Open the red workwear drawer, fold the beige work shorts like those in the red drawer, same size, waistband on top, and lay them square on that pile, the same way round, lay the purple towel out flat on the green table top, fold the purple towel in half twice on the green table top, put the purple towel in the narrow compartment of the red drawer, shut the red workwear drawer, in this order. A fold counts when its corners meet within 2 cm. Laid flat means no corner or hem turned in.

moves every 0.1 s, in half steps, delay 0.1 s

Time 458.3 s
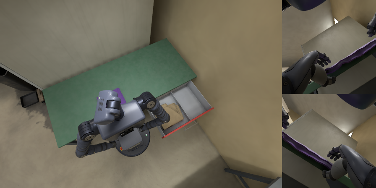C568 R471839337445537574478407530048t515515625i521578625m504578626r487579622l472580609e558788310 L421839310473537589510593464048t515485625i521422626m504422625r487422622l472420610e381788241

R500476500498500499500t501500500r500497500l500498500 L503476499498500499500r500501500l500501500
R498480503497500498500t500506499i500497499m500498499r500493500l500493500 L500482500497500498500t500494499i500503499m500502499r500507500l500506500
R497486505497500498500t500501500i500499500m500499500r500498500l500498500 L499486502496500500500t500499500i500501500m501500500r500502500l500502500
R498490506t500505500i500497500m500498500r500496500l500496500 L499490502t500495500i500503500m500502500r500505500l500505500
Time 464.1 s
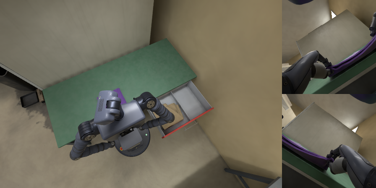C568 R469831340448552568471415543000t514548620i523558626m503559626r487551622l473553609e567781311 L420831312477553582517585450000t516462626i522446627m509448626r487453622l473451609e373781237

R496482509491500496500 L493482510492500495500
R498488506494500498500 L497488505495500497500
R498492503 L498492503497500498500
R499496502498500499500
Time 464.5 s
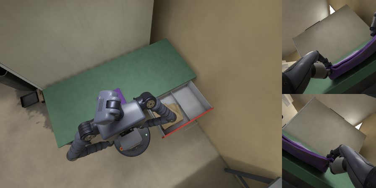C568 R469828342450558565468418548000t514548620i523558626m503559626r487551622l473553609e569779311 L419828313479558579520582446000t516462626i522446627m509448626r487453622l473451609e370779236

hold
L500500500
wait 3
R500502500e496494495 Le503498507
Re493490496 L500502500e505492508
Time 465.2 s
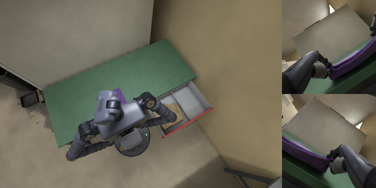C568 R469828342450558564468419548000t514548620i523558626m503559626r487551622l473553609e569779310 L419828313479558579520581445000t516462626i522446627m509448626r487453622l473451609e370778237

Re491486499 Le507488507
Re487486501 Le510486507
Re486482503 Le512482508
Re484480502 Le515480507
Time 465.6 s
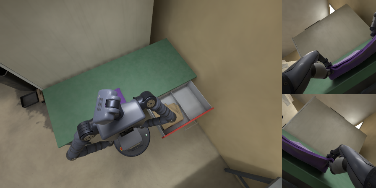C568 R469828342450558565468419548000t514548620i523558626m503559626r487551622l473553609e566776311 L419828313479558579520581445000t516462626i522446627m509448626r487453622l473451609e372775238

Re481478500 Le516478508
Re480476501 Le518476509
Re477474502 Le520476510
Re477474502 Le521476511
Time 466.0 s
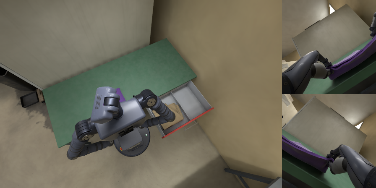C568 R469828342450558564468419548000t514548620i523558626m503559626r487551622l473553609e562770311 L419828313479558579520581446000t516462626i522446627m509448626r487453622l473451609e376770240

Re476474501 Le521476511
Re476474501 Le521476511
Re476476501 Le523476512
R500500500e476476501 Le521476511
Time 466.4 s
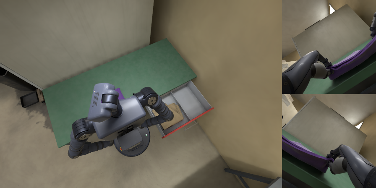C568 R469828342450558564468419548000t514548620i523558626m503559626r487551622l473553609e557765311 L419828313479558579520582446000t516462626i522446627m509448626r487453622l473451609e380765243

Re477478502 Le520478510
Re480482501 L500498500e517482511
Re483484501 Le513486509
R500498500e488488500 Le513488506
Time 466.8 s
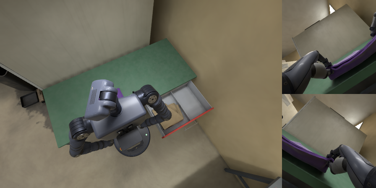C568 R469828342450558564468418548000t514548620i523558626m503559626r487551622l473553609e552761311 L419828313479558579520581446000t516462626i522446627m509448626r487453622l473451609e384761245

Re493490500
hold
hold
hold
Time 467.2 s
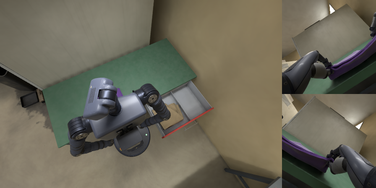C568 R468828342450558564468419548000t514548620i523558626m503559626r487551622l473553609e551760311 L419828313479558579520581445000t516462626i522446627m509448626r487453622l473451609e385760245

hold
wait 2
R499496502498500499500 L499496502498500499500
R497492505497500498500 L497490505496500500500
R495486511493500496500 L493484510492498497500
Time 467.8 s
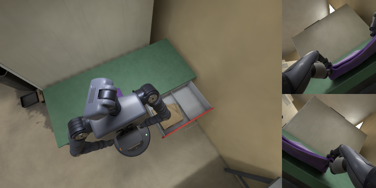C568 R468827342451559564467420549000t514548620i523558626m503559626r487551622l473553609e552759312 L419827314479559578520580444000t516462626i522446627m509448626r487453622l473451609e384759245

R492478516488500492500 L492478516488500492500
R489472521484500492500 L488470523485500490500
R484466528480500490500 L484464528480500490500
R482464531479500489500 L482464531479500489500
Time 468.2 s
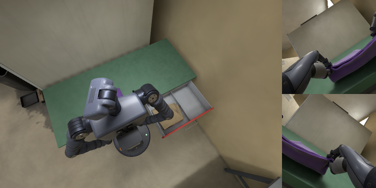C568 R466822347455569556462428558000t514548620i523558626m503559626r487551622l473553609e559756312 L416821318483569570526572436000t516462626i522446627m509448626r487453622l473451609e376754243

R483466534479500489500 L479464532479500489500
R483470534479500489500 L480468535479500489500
R481470537477500488500i496475488 L479470536477500488500
R479474539478500486500l500499500 L479472539477500488500
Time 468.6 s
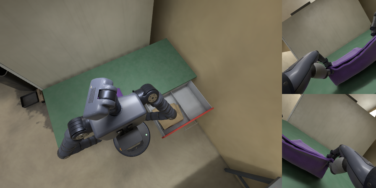C568 R462816354462581544457442569000t514548620i523558626m503558626r487551622l473553609e562753310 L412815325489581558531558425000t516462626i522446627m509448626r487453622l473451609e367748242

R478476538479500489500e488500478 L478474538479500489500
R478478538480500490500m502486493 L477478540480500490500i496529485
R478478541482500491500 L478480541482500488500
R477482542482500491500 L477482542480500490500e471486526
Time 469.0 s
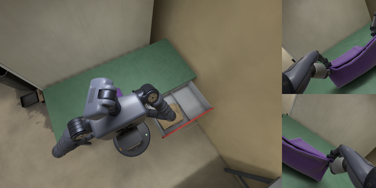C568 R458811362468590531453457577000t514547620i523558626m504558626r487551622l472552609e559754309 L408810333496589545536543417000t516462626i522447627m509448626r487453622l473451609e361744245

R479484544480500490500 L477482542480500490500e470488531
R477488542479500489500 L476486544480500490500e474488533
R476492541479498489500 L476490544480500490500e475490534
R476496541482498488500 L476494544480500490500e478492538
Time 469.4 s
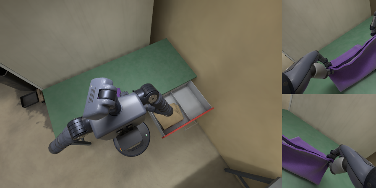C568 R453809370475595518449472582000t514547620i523558626m504558626r487551622l472552609e555759323 L403808342503595532538528412000t516462626i522447627m509448626r487453622l473451609e356742252

R477498542483500489500 L474498543483500489500e479492539
R477502542482500491500 L474500543483500489500
R477504542482500491500t507531481 L476502541482500491500
R481504537484500492500 L482504536485500493500
